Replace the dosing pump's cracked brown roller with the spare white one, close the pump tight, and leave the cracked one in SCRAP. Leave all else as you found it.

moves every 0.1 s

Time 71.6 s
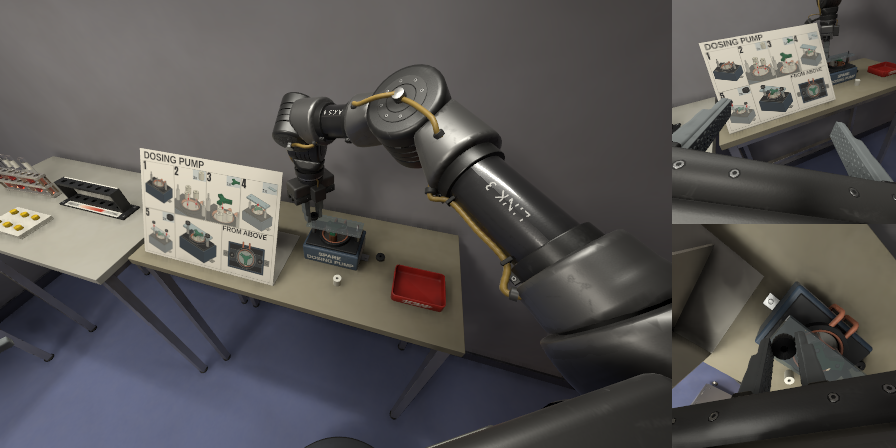C544 R486624378500600500581500558025e528538333 L367599295558515580573534441110e348544193 E486544

R500499499500437500500e498498499
R500500499500450500500e499501500
R500500499500473500500
hold
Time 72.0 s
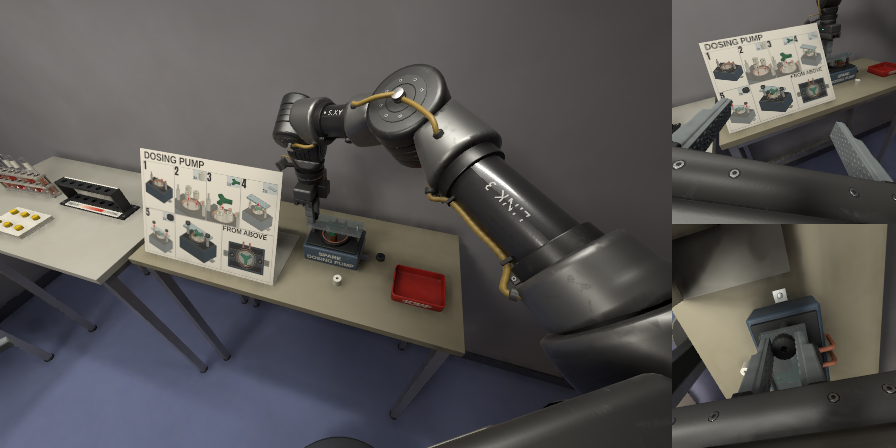C544 R486624378500600500528500596025e528538333 L367599295558515580573534441110e348544193 E486544

hold
hold
R500500499500500500510
R500500499500500500507
hold
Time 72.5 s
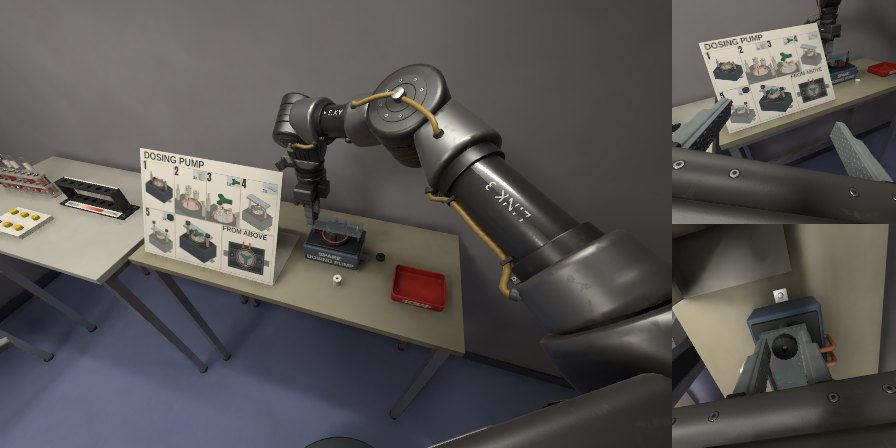C544 R486625378500600500528500596032e528538333 L367599295558515580573534441110e348544193 E486544

hold
R501499500500513500500
R501499501500535500500
R501500501500553500500
